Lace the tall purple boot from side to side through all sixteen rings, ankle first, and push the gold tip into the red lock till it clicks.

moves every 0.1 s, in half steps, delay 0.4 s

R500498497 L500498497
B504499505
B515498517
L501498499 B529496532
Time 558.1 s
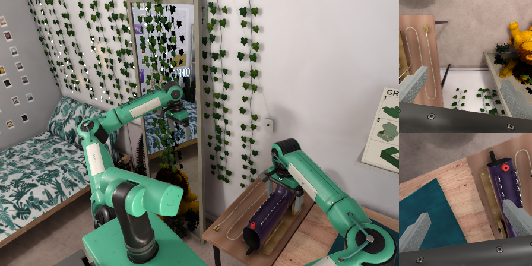C531 R556699452500600501437500577110e581656363 L460678547500600500436500577110e376648514

B539494543
B543494548
B541494545
B532495536
B519497522
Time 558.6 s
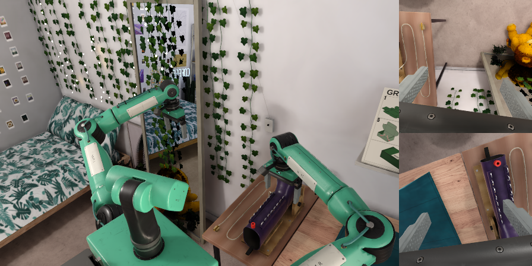C531 R558699471500600500429500570110e590656381 L453678556500600500429500570110e374647514

hold
hold
hold
hold
hold
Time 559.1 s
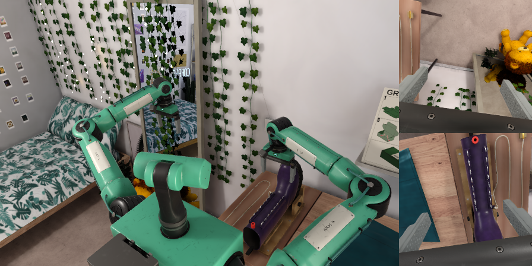C531 R558699488500600500423500564110e600656405 L446678563500600500423501563110e369648513

hold
hold
hold
hold
hold
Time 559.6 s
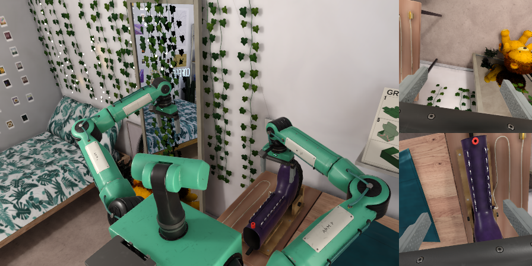C531 R558699488500600500423500564110e600656405 L446678563500600500423500563110e370647514

hold
L504500499501502499500
L507502501504506499500
L513504504507512498500
L520508508508518497500
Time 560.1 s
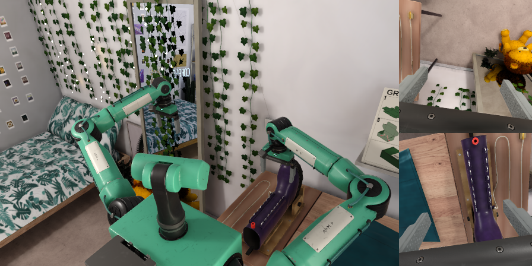C531 R558699487500600500423500564110e600656405 L446678562500600500423500563110e370647514

L527512512513522496500
L531514517516526496500e511496506
L536516518518532496500e513492504
L541516521521538495500e514494505
L550520523524544495500e516500510
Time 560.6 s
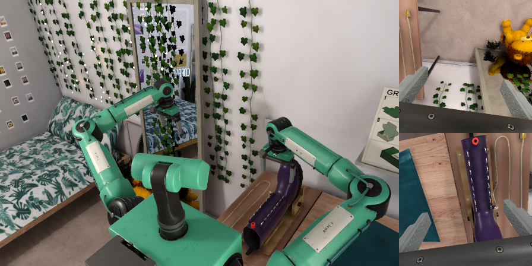C531 R558699487500600500423500564110e600656405 L450680565503600507431497573110e371648515

L557520522527550495500e517500511
L563520522531554497500e519498510
L567518520534560500500e519500510
L574518516537566500500e519506512
L581518512541570501500e519504512
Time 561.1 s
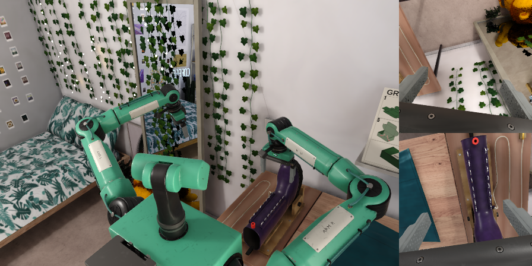C531 R558699487500600500423500564110e600656405 L464686573514596526467480592110e374647516

L586516506545574502500e521502512
L592516497551580505500e526504514
L596518490555582509500e527506515
L600522483562586513500e534508519
L606528475571592516500e540512522
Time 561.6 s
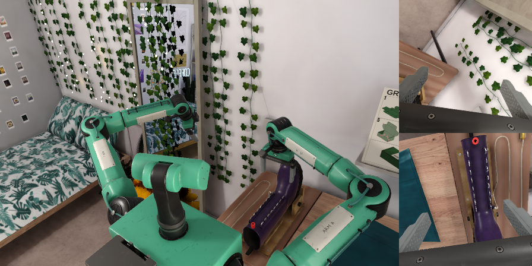C531 R558699487500600500423500564110e600656405 L483691577532584543520450584110e378648519

L610540462579598519500e546516525
L611550441584602520500e551520528
L609558414588606519500e554526528
L602556390588608510500e551536528
L583540377579604499500e536540524
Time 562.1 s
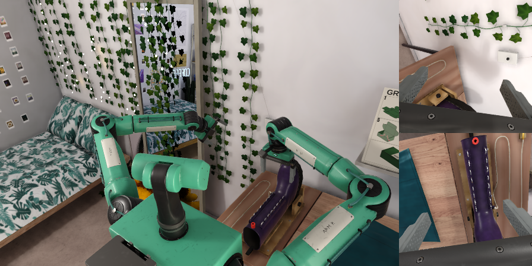C531 R558699487500600500423500564110e600656405 L510699573561562549570429502110e387650523

L558512378565596485500
L530490389551584474500
L506480397542578471500e497534509
L490482401539576474500e499530507
L479492401539576477500e507524507
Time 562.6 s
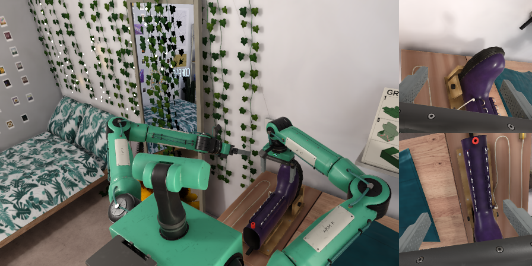C531 R558699487500600500423500564110e600656405 L535711546591539513525472408110e397658529

L472504403541578481500e519526510
L466520408544578484500e528520511
L459536418545578491500e538518512
L451546433544578495500e543512511
L443554450541574498500e545516511
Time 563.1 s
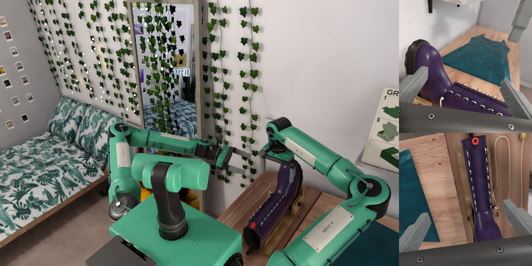C531 R558699487500600500423500564110e600656405 L533709519587525458455512412110e397665531

L436560468538572504500e541516509
L432560487535566507500e543512508
L432556501531562511500e538512507
L434552511531558514500e538518507
L437546522528554517500e538520507
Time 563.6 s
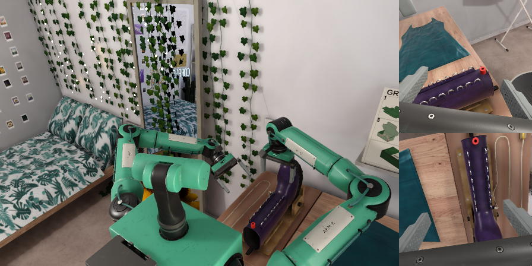C531 R558699487500600500423500564110e600656405 L519722503545546424412538472110e406669534

L442538530526548517500e537516505
L448530533523542517500e533514504
L452524535520536517500e528512502
L459518536517532517500e528512502
L465512533514528517500e524508501
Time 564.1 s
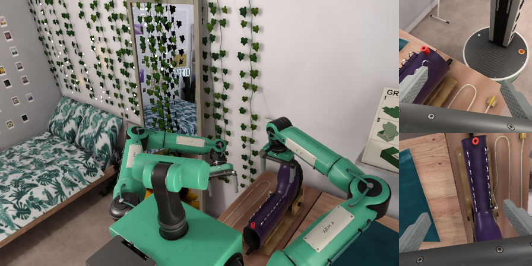C531 R558699487500600501423500564110e600656405 L502736508498569428408527529110e414673535

L471508530511522514500e521510501
L476504524510518513500e521510501
L482502519510514510500e516510501
L487500513507510507500
L492498506504506504500
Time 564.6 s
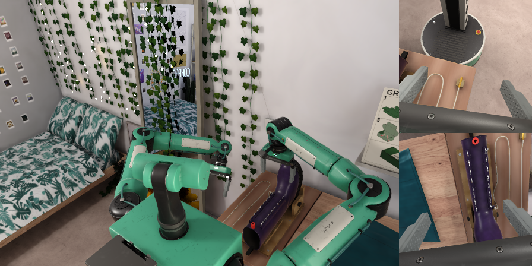C531 R558699487500600500423500564110e600656405 L491741517468576443418508557110e419675536

L496498501
hold
hold
hold
hold
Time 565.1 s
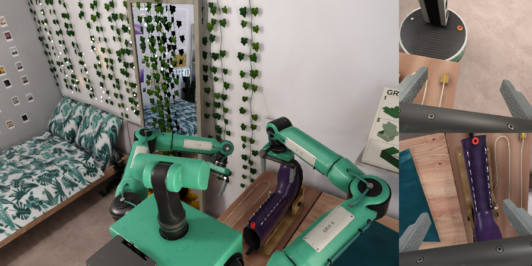C531 R558699487500600500423500564110e600656405 L488741521459577450423500563110e421676536

L501496496
L500496494
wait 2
R500500497500502500460 L501500496500500500460
R500504497500506503460 L507516487500500500460
R501510499500514508460 L512536479500500500460
R503516500499524513460 L515564470499500501460
R504520501499530516460 L518584467500500500460
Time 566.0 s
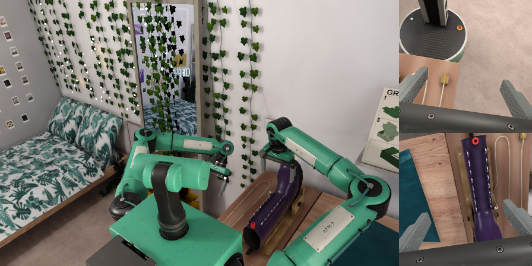C531 R558699487500600500423500564101e600656405 L488741520459577450423500563105e421676536

R501524501499532516471 L515596473500500500472e538546498
R500524500499532516500 L511598477e537546497
R500524500499534518500 L507598482e535552495
R501524501499534518500 L507596484e532558493
R501524501499532516500 L507580487e527548493
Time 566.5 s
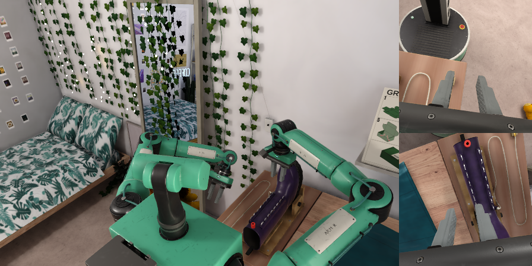C531 R559703488490600500437493578012e602661403 L492757514459576450423500563017e428685536

R500524500499532516500 L503558489e523532494
R500526500499534518500 L500530494e513518496
R500522500499534518500
R500524500499532518500
R500526500499532516500
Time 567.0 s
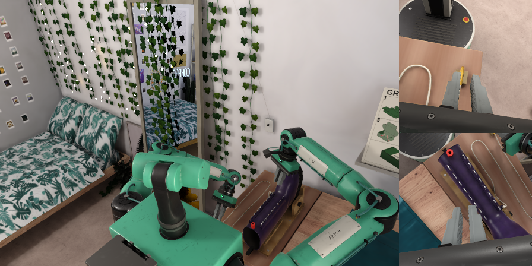C531 R559710489475597504465487593011e606668400 L494782511459576450423500563016e435697534

R501524501499534516500
R500524503499534516500
R499524501499532518500
R500524500499532518500
R499524501499532516500 L500498497
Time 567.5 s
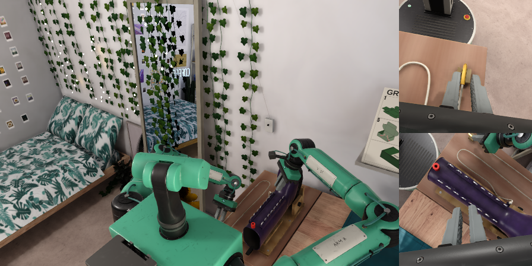C531 R560718490461591514502486599011e610674394 L494784510459576450423500563016e435698534

R499524501499532516500
R497524500500534517500e508520477
R499524501499534518500e507520479
R497522503497532517500e507520479
R499524501499532516500e505520483
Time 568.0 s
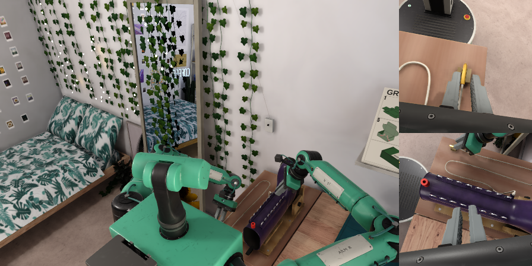C531 R560724491454585524530489595011e612681388 L494784510459576450423500563016e435698534

R497518500499526513500
R497512500499518510500
R497504500500510506500
R499502499
hold
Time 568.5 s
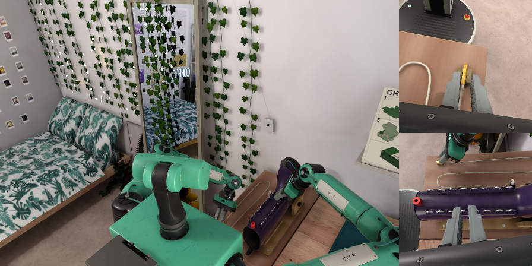C531 R560731492450578538558498581011e614685382 L495784510459576450423500563016e435698534

hold
hold
hold
R499496499
R497496497 L497498500
R497496497
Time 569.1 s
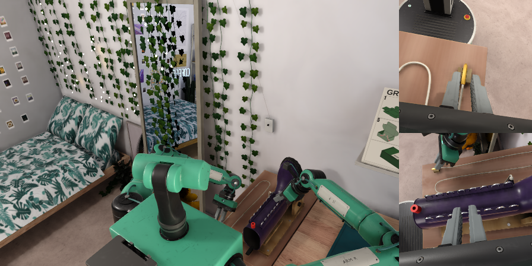C531 R559733492450576541563500577011e615686381 L494784510459576450423500563016e435698534

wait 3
L501502499
L501506499
L501508499
L501508499
L501508499
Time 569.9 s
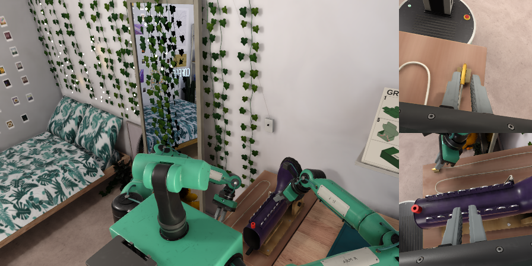C531 R559732492450576541563500577011e615686381 L494784510459576450423500563016e435698534

L501508499500502500500
L499510499
L499510499
L499510499
L499508499
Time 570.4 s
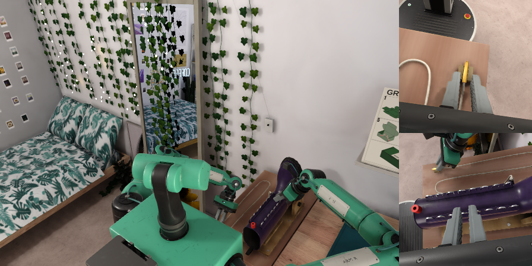C531 R559732492450576541563500577011e615686381 L495786510459576450423500563016e436700534

L499498499
hold
hold
hold
hold
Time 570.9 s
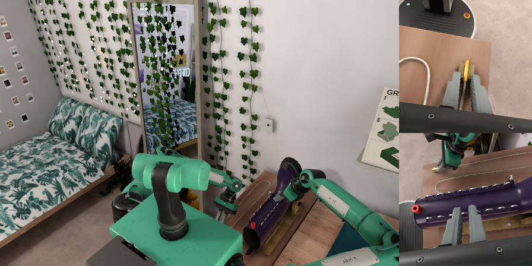C531 R559732491450576541563500577011e615686381 L495788510459576450423500564016e437701534

hold
L499498499500500500484
hold
hold
hold
L499494499
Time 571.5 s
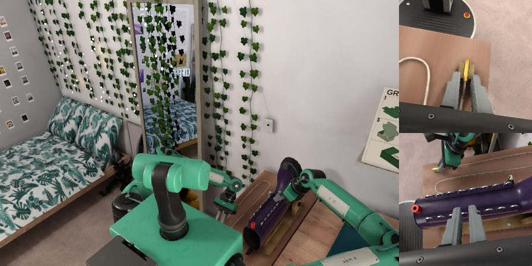C531 R559732492450576541563500577011e615686381 L495788510459576450423500564011e437701534

R500500503 L499476499
R502502507 L503454500500498500500
R502506510501500501500 L513436507499486499500
R503508514 L527426515497474500500
R503510517 L536434521497466500500
R504510518 L538446521497464500500e496482501
